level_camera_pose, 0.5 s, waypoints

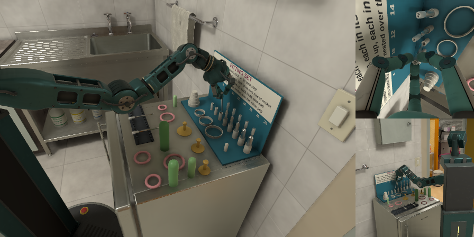R 194 414 717, 40 89 22, -92 39 6, 9, tips 0 -12 151, 12 7 152, -11 6 152. Base. Camera 588, 1 61 79, 100 -2 0
R548604429540589522408539506009t500500500i500500500m500500500 B500500500

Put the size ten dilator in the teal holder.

R548607430540589522408540506000t500501500i496498498m504497498
